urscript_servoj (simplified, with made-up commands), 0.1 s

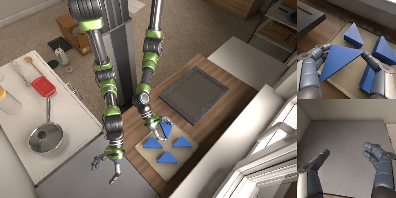R joints 28 5 102 -7 -46 124, 542 -580 1011, 13 -78 -62, -99 -16 0, 83, tips 0 -51 146, 12 49 147, -12 49 147. L joints -54 27 59 129 42 -2, 589 -200 940, 69 38 -62, 48 -88 0, 71, tips 0 44 145, 12 -44 147, -12 -46 146. Torso joints 713. Base. Camera 782 -532 1869, -38 37 -85, 69 73 0
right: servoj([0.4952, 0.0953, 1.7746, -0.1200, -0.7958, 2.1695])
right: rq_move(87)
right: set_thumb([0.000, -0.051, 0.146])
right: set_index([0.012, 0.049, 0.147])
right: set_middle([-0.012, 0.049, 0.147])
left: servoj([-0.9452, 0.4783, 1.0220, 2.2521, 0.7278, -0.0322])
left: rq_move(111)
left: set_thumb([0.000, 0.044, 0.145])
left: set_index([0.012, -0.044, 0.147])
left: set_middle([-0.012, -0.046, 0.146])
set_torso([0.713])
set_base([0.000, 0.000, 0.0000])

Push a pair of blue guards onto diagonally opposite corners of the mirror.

right: servoj([0.4952, 0.0957, 1.7730, -0.1203, -0.7950, 2.1695])
right: rq_move(85)
right: set_index([0.012, 0.050, 0.147])
right: set_middle([-0.012, 0.050, 0.147])
left: servoj([-0.9451, 0.4757, 1.0495, 2.2721, 0.7454, -0.0616])
left: rq_move(142)
left: set_thumb([0.000, 0.029, 0.144])
left: set_index([0.012, -0.031, 0.145])
left: set_middle([-0.012, -0.031, 0.145])
set_base([0.000, 0.000, 0.0001])
